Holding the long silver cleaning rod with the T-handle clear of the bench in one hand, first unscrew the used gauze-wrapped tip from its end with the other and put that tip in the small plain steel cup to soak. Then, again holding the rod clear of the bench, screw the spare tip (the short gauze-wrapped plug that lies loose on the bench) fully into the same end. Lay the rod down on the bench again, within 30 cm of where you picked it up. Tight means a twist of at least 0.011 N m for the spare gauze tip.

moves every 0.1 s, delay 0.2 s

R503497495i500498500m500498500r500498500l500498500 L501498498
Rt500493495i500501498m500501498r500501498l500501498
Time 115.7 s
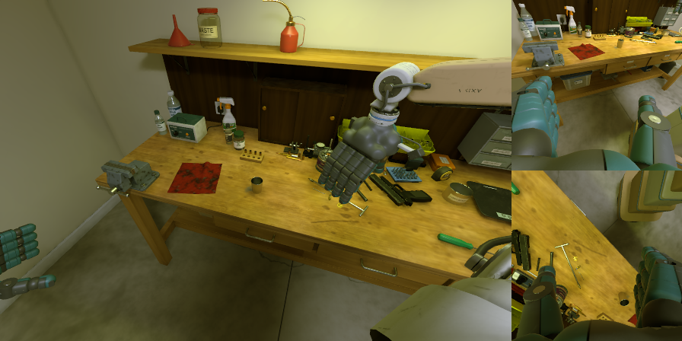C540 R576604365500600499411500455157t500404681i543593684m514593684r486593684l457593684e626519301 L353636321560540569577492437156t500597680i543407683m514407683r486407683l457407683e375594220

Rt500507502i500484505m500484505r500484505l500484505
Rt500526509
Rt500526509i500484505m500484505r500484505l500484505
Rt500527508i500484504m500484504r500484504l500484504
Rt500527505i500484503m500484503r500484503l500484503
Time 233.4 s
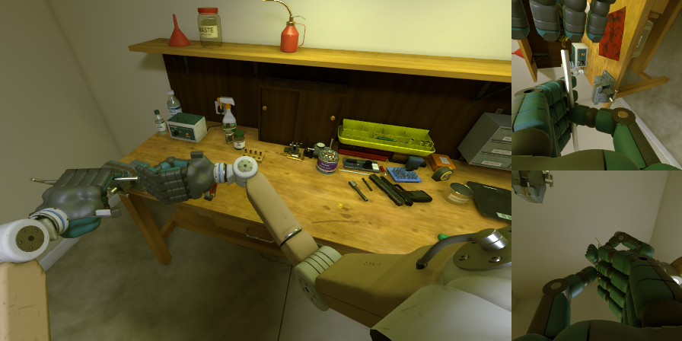C540 R427602361400500494506502400000t500488679i543513684m514513684r486513684l457513684e538619297 L395611356495545589502589455000t500471648i543452685m514452685r486452685l457452685e422623229

hold
R499498499
R498498499
R498498498
R499498498
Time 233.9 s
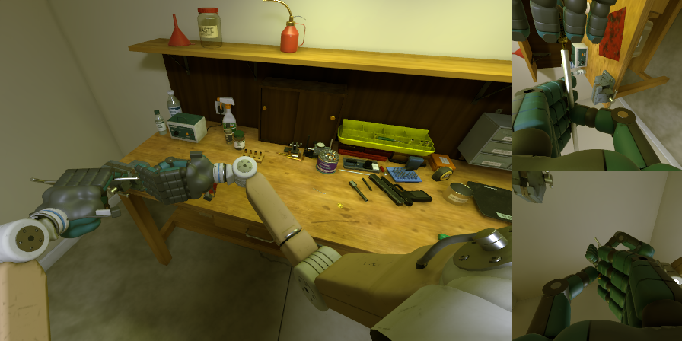C540 R427602361400500494506502400000t500488679i543513684m514513684r486513684l457513684e538619297 L395611356495545589502589455000t500471648i543452685m514452685r486452685l457452685e422623229

hold
hold
R500499499488500499500
R499499498477500498500
R498500498473500498500
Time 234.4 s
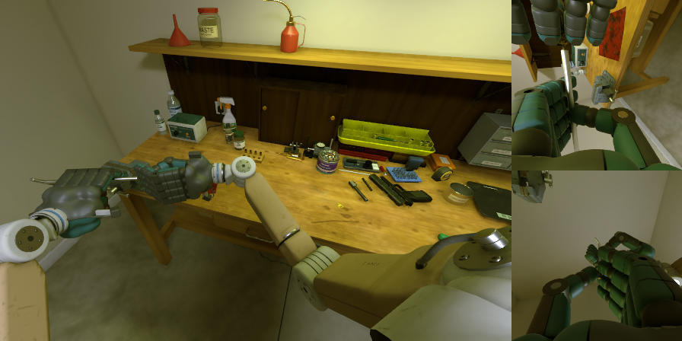C540 R426602361400500494505502400000t500488679i543513684m514513684r486513684l457513684e537619297 L395611356495545589503589455000t500471648i543452685m514452685r486452685l457452685e422623229

R498500498474500498500
R499499498484500499500
hold
hold
R500498498489500500500
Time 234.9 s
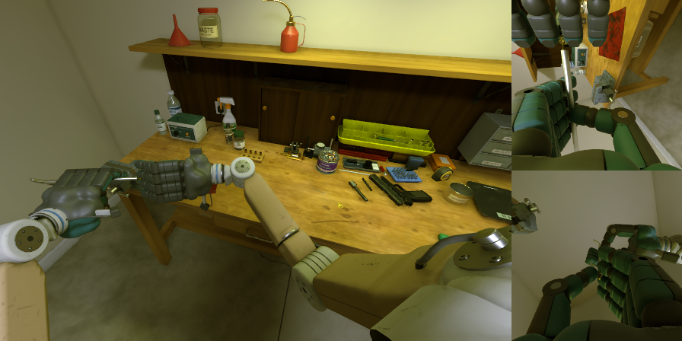C540 R426603361400500494505461408000t500488679i543513684m514513684r486513684l457513684e537619297 L395611356495545589503589455000t500471648i543452685m514452685r486452685l457452685e422623229

R500499498477500499500
R500500498473500498500
R500500497473500498500
R500500496473500498500
R500500497473500498500
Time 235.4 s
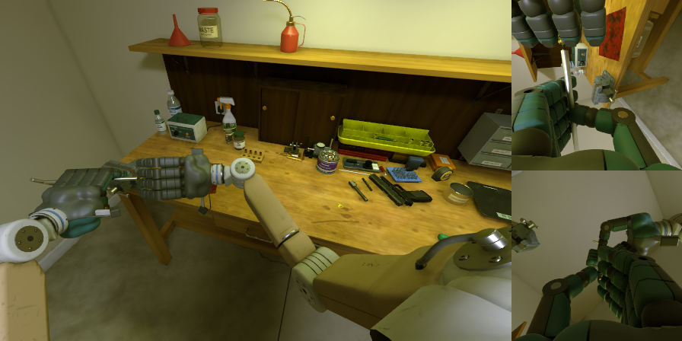C540 R426603361400500494504437423000t500488679i543513684m514513684r486513684l457513684e537619296 L395611356495545589503589455000t500471648i543452685m514452685r486452685l457452685e422623229

R500500498473500498500
R500499498473500498500
R500499498473500498500
R500499497473500498500
R500498497473500498500
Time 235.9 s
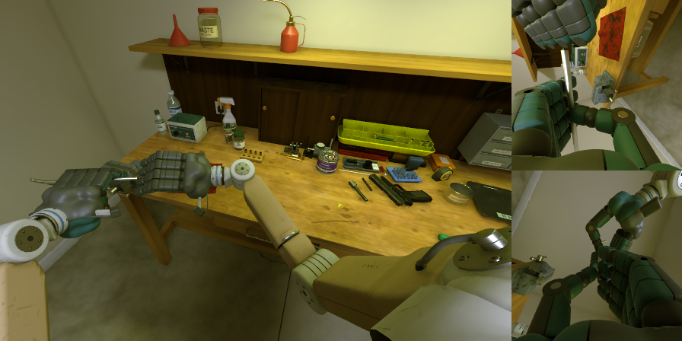C540 R425603362400500494502407464000t500488679i543513684m514513684r486513684l457513684e536618297 L394611358495545589503589455000t500471648i543452685m514452685r486452685l457452685e422622230

R500498496473500498500
R501498496473500498500
R502498496473500499500
R501498496473500499500
R501499496473500498500
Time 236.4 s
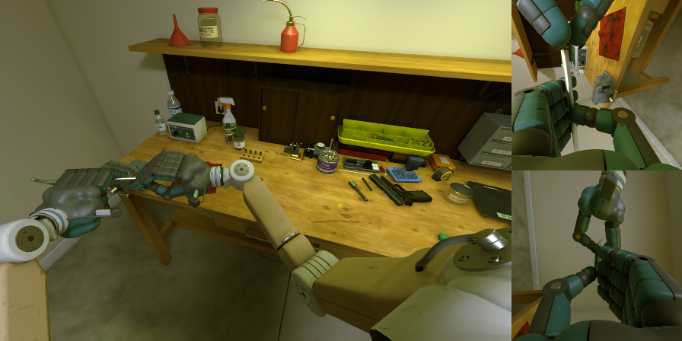C540 R425603359400500494499401511000t500488679i543513684m514513684r486513684l457513684e536620295 L395611356495545589503589455000t500471648i543452685m514452685r486452685l457452685e422623229

R501498497474500498500
R501498498473500498500
R501497498473500498500
R501496498475500499500
R501497498485500500500
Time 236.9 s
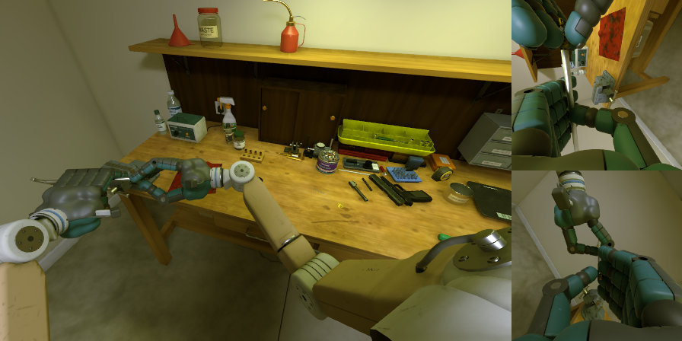C540 R425603360400500495496423563000t500488679i543513684m514513684r486513684l457513684e536619296 L394611358495545589502589455000t500471648i543452685m514452685r486452685l457452685e422622230

hold
hold
R500497498489500499500
R500497498477500498500
R500496498474499498500
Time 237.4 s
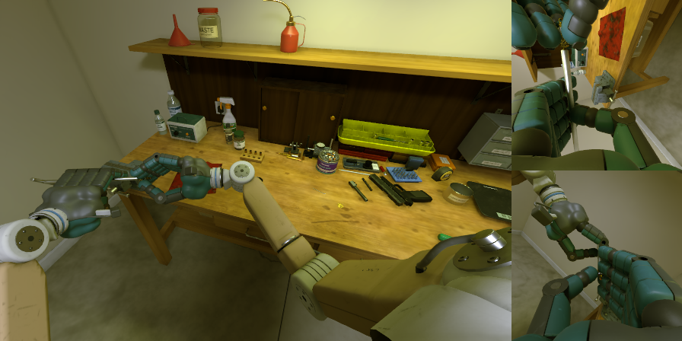C540 R425602360400499495496440580000t500488679i543513684m514513684r486513684l457513684e536619295 L394610358495545589502589455000t500471648i543452685m514452685r486452685l457452685e422622230

R500496498472499498500
R500496498463500498500
R500495498455501497500
R501495499451500497500
R501495499451500497500
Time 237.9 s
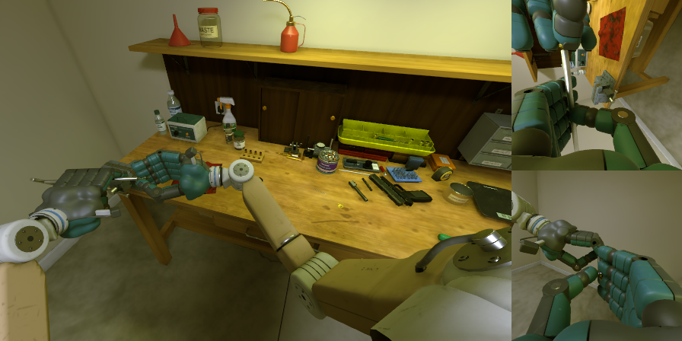C540 R425602358400500494494491599000t500488679i543513684m514513684r486513684l457513684e536620294 L395611356495545589502589455000t500471648i543452685m514452685r486452685l457452685e422623229

R500496500451500497500
R500496501451500497500
R500496501450500497500
R500497501450500497500
R501497501451500497500
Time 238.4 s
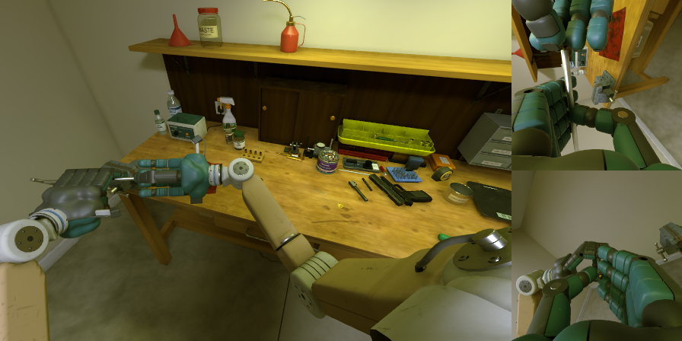C540 R424600360400500494496575566000t500488679i543513684m514513684r486513684l457513684e535619296 L394610358495545589503589455000t500471648i543452685m514452685r486452685l457452685e422622230

R501497502451500496500
R500498502451500496500
R500499502451500497500
R500499501451500497500
R500500501454500497500
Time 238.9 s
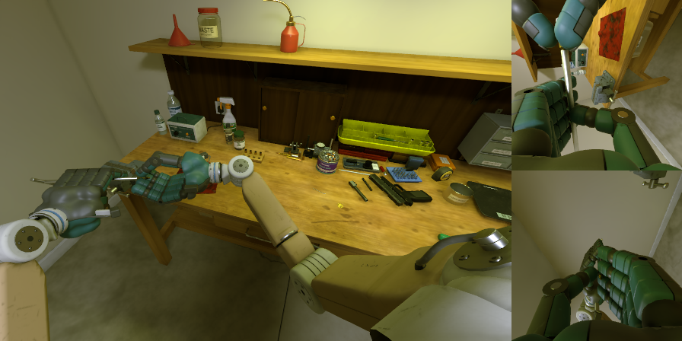C540 R424599361400500494502597476000t500488679i543513684m514513684r486513684l457513684e535618298 L394610358495545589503589455000t500471648i543452685m514452685r486452685l457452685e422622230

R501499500471500498500
hold
R501498498499500500500
hold
hold
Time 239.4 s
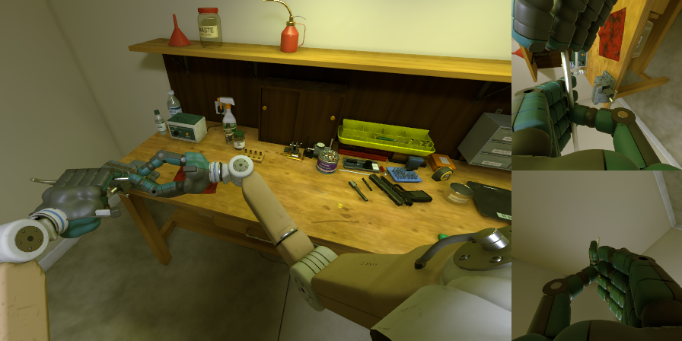C540 R425601361400500494504564423000t500488679i543513684m514513684r486513684l457513684e536618297 L395611356495545589503589455000t500471648i543452685m514452685r486452685l457452685e422623229

R502498499
R504498499
hold
hold
hold
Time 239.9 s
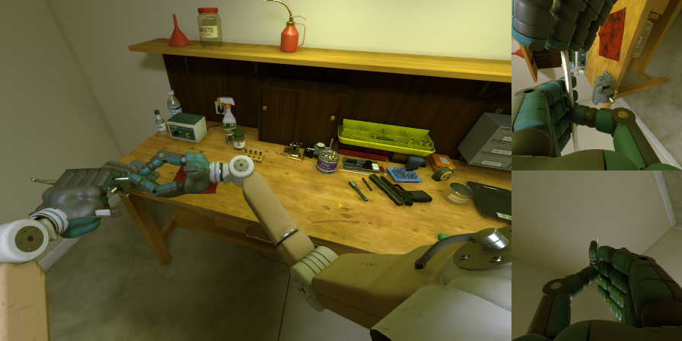C540 R425601361400500494504564423000t500488679i543513684m514513684r486513684l457513684e536619297 L395611356496545589503589455000t500471648i543452685m514452685r486452685l457452685e422623229

R502499499
R502499498t500499500
Ri500501500m500501500r500501500l500501500
R502499497t500498500i500502500m500502500r500502500l500502500
Rt500497500i500503500m500503500r500503500l500503500
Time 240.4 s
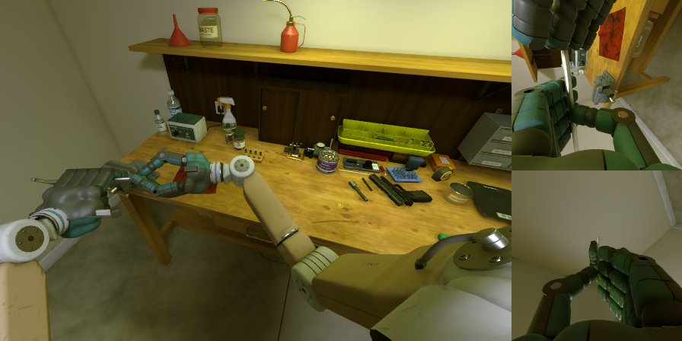C540 R425601361400500494504564423000t500488679i543513684m514513684r486513684l457513684e536619296 L395611356495545589502589455000t500471648i543452685m514452685r486452685l457452685e422623229

R501499498504500501500t500497500i500504500m500504500r500504500l500504500
R501498498523500502500t500489500i500508499m500509499r500508499l500508499
R501498498542500503500t500490501m500507499
R501498497551500503500t500492501i500504499m500504499r500504499l500504499
R501498497552500504500
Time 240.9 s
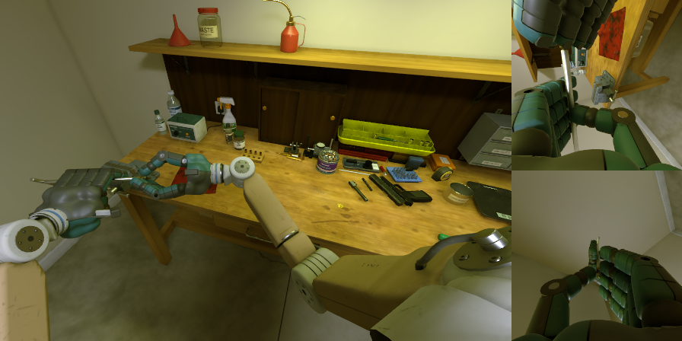C540 R425601360400499495504569428006t500485679i543516685m514516685r486516685l457516685e537619296 L395611356495545589502589455000t500471648i543452685m514452685r486452685l457452685e422623229

R501498497552500504500
R500498497552500504500
R500498497551500504500
R501499497552500504500
R501500497552500503500
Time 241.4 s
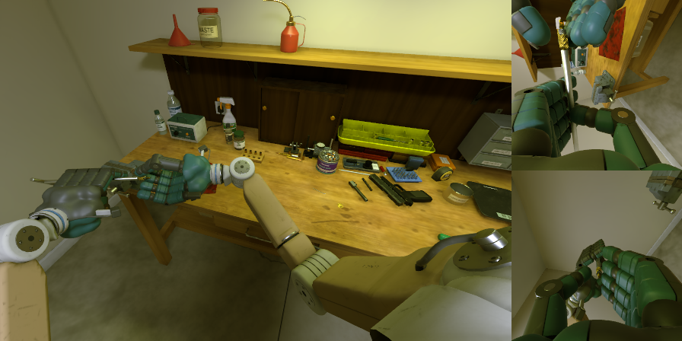C540 R425601359400500494499599516019t500477680i543521683m514521683r486521683l457521683e536619295 L395611356495545589502589455000t500471648i543452685m514452685r486452685l457452685e422623229

R501500497553500504500
R501499498552500504500
R501500499551500504500
R500500499552500504500
R500500499552500503500
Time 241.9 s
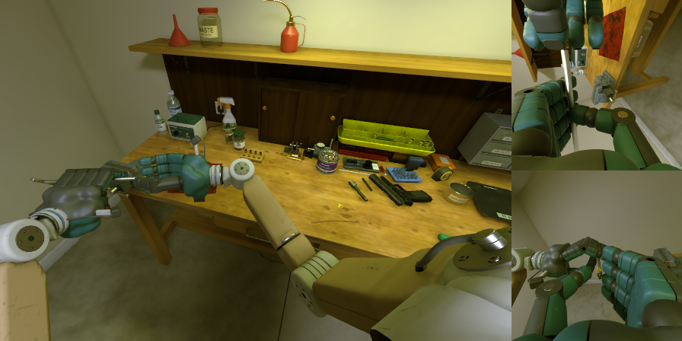C540 R425601358400500494495530595019t500476680i543521683m514521683r486521683l457521683e536620294 L395611356495545589502589455000t500471648i543452685m514452685r486452685l457452685e422623229

R501500499552500503500
R501499499552500504500
R501500500551500504500
R500500500552500504500
R500499500552500503500
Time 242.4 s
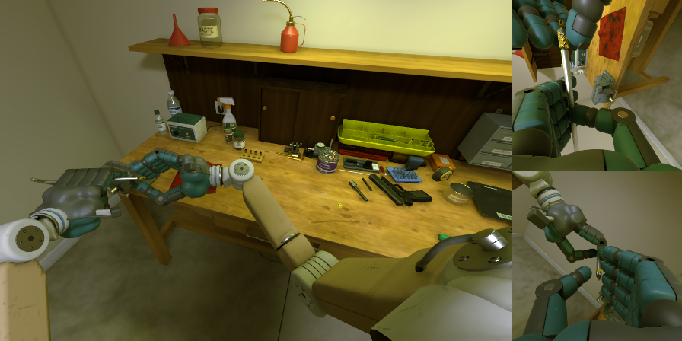C540 R425602358400500494495444582019t500476680i543521683m514521683r486521683l457521683e536620294 L395611356495545589502589455000t500471648i543452685m514452685r486452685l457452685e422623229

R501498501552501503500
R501498501553500504500
R501499500552500504500
R500498501552500503500
R500498501552500503500
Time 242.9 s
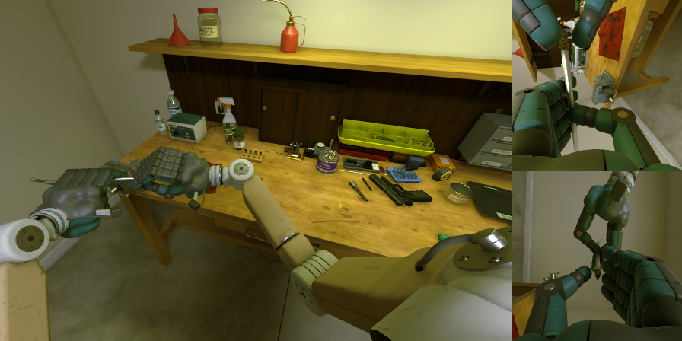C540 R425603359400500494501401487019t500476680i543521683m514521683r486521683l457521683e536619295 L395611356495545589502589455000t500471648i543452685m514452685r486452685l457452685e422623229

R501497501552500504500
R501497501552500504500
R500496501552501504500
R500496500548501503500
R501497499529500502500
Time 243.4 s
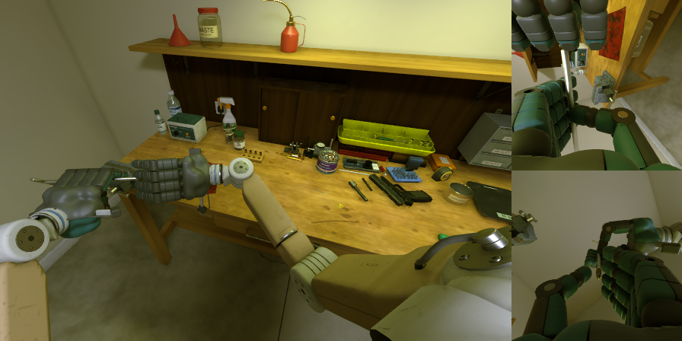C540 R425602360400500494505449414019t500476680i543521683m514521683r486521683l457521683e536619296 L395611356495545589502589455000t500471648i543452685m514452685r486452685l457452685e422623229

R501497499510500501500
hold
hold
Rt500511500i500494501m500494501r500494501l500494501
hold
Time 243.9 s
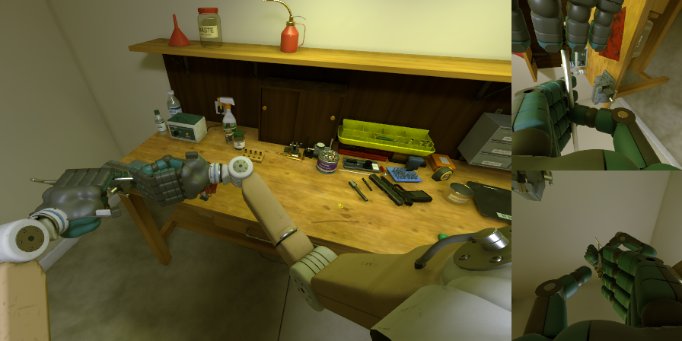C540 R424601361400500495505504400019t500476680i543521683m514521683r486521683l457521683e536618297 L395611356495545589502589455000t500471648i543452685m514452685r486452685l457452685e422623229

Ri500493500m500493500r500493500l500493500
Ri500493499m500493499r500493499l500493499
hold
Ri500492499m500492499r500492499l500492499
Rt500502499i500492499m500492499r500492499l500492499
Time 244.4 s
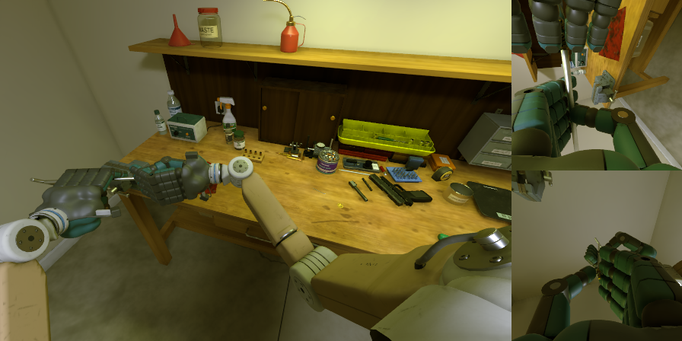C540 R424602361400500495505503400003t500486680i543515684m514515684r486515684l457515684e536618297 L395611356495545589503589455000t500471648i543452685m514452685r486452685l457452685e422623229

Rt500504499i500492499m500492499r500492499l500492499
Rt500505497i500495498m500495498r500495498l500495498
Rt500506496i500499498m500499498r500499498l500499498
Rt500508496i500504499m500504499r500504499l500504499
Ri500506499m500506499r500506499l500506499
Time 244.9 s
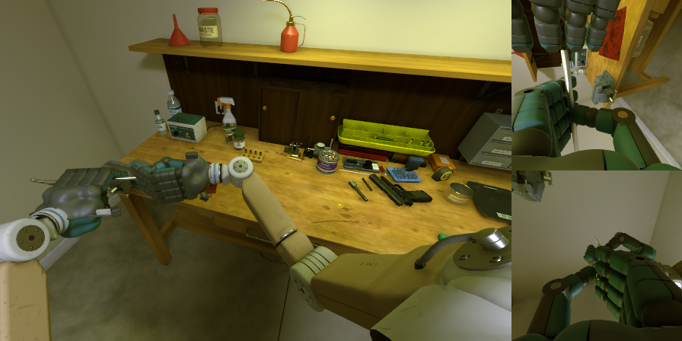C540 R424602361400500495505503400000t500486680i543507684m514507684r486507684l457507684e536619296 L395611356495545589503589455000t500471648i543452685m514452685r486452685l457452685e422623229

R502499499497500500500
R502500499478500498500
R502501498458500497500t500497502i500497501m500497501r500497501l500497501
R502501497449500497500t500494504i500494501m500494501r500494501l500494501
R502501497447500496500t500492505
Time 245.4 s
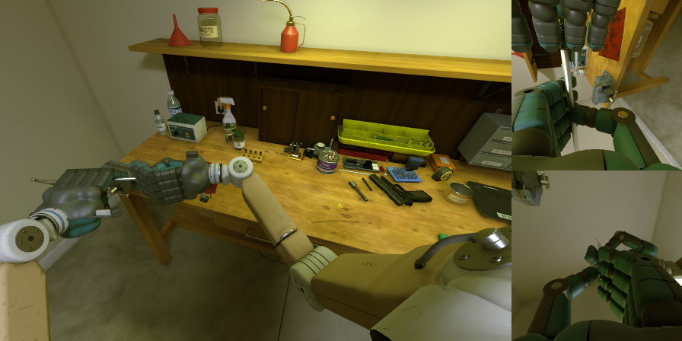C540 R424602361400500495505489401000t500490678i543514682m514514682r486514682l457514682e536618297 L395611356495545589502589455000t500471648i543452685m514452685r486452685l457452685e422623229

R501500497447499496500t500493504i500494501m500494501r500494501l500494501
R501500496448500497500t500496502i500497500m500497500r500497500l500497500
R501500496448500497500t500501499i500499500m500499500r500499500l500499500
R501500496447500496500t500504497i500504499m500504499r500504499l500504499
R501499495448499496500t500505497i500506499m500506499r500506499l500506499
